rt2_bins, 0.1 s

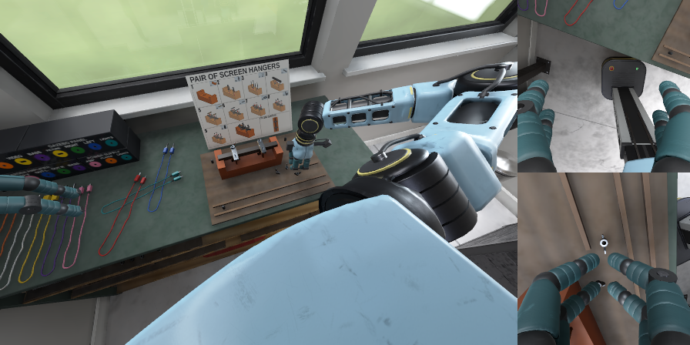R 321 -377 87, 0 0 -100, -84 55 0, 8, tips 18 -12 131, 19 12 131, -19 12 131, -19 -12 131. L 360 198 379, 0 0 -100, 0 -100 0, 112, tips 19 66 131, 19 -66 131, -19 -66 131, -19 66 131. Base. Head -36 58. Camera 108 -41 630, 42 -31 -85, -59 -81 0

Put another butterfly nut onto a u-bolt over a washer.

0 128 127 128 128 128 128 237 128 128 128 128 128 128 128 128 128 128 128 128 128 128 128 128 128 128 0 128 128 128 128 128 128 128 128 128 128 128 128 128 128 128 128 128
